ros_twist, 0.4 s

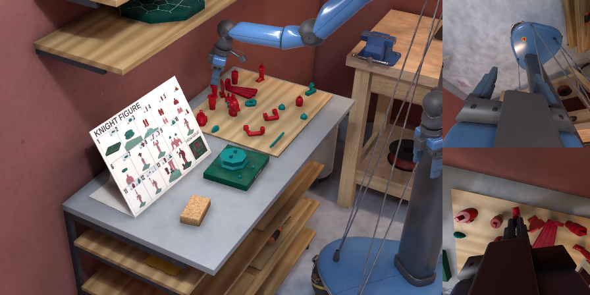R 533 -589 963, 18 -10 -98, -47 -88 0, 8. L 133 215 1010, -7 1 -100, 0 -100 -1, 78. Base. Camera 1271 1485 2170, -29 -77 -57, -94 34 1

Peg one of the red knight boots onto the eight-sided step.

right_twist: {linear: {x: 0.003, y: 0.006, z: 0.141}, angular: {x: 0.00, y: 0.01, z: 0.65}}
right_gripper: {position: 0.000}
left_twist: {linear: {x: 0.000, y: 0.000, z: 0.000}, angular: {x: 0.00, y: 0.00, z: 0.00}}
left_gripper: {position: 0.078}
cmd_vel: {linear: {x: 0.000, y: 0.000}, angular: {z: 0.000}}
